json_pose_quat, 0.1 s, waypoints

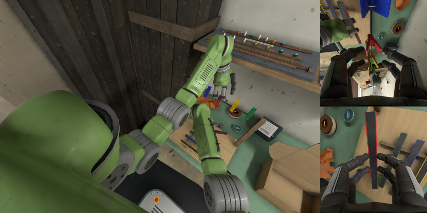R 583 49 105, 38 -27 -88, -91 -29 -30, 17, tips 18 -17 147, 18 15 146, -18 16 147, -18 -16 147. L 659 62 334, 15 -38 -91, 98 -8 19, 41, tips 18 28 147, 18 -29 147, -18 -29 147, -18 29 147. Base. Camera 104 41 787, 51 40 -76, 61 -79 -1
{"right": {"position": [0.583, 0.049, 0.105], "rotation": [0.010, -0.766, 0.596, -0.242], "gripper": 0.017, "thumb": [0.018, -0.017, 0.147], "index": [0.018, 0.015, 0.146], "middle": [-0.018, 0.016, 0.147], "ring": [-0.018, -0.016, 0.147]}, "left": {"position": [0.659, 0.062, 0.334], "rotation": [0.196, 0.730, 0.650, -0.075], "gripper": 0.041, "thumb": [0.018, 0.028, 0.147], "index": [0.018, -0.029, 0.147], "middle": [-0.018, -0.029, 0.147], "ring": [-0.018, 0.029, 0.147]}, "base": [0.000, 0.000, 0.000]}

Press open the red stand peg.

{"right": {"position": [0.584, 0.052, 0.113], "rotation": [0.011, -0.779, 0.555, -0.293], "gripper": 0.002, "thumb": [0.018, -0.016, 0.146], "index": [0.018, 0.010, 0.145], "middle": [-0.018, 0.010, 0.145], "ring": [-0.018, -0.010, 0.145]}, "left": {"position": [0.658, 0.061, 0.335], "rotation": [0.196, 0.730, 0.651, -0.075], "gripper": 0.014, "thumb": [0.018, 0.016, 0.147], "index": [0.018, -0.017, 0.147], "middle": [-0.018, -0.017, 0.147], "ring": [-0.018, 0.017, 0.147]}, "base": [0.000, -0.001, 0.000]}
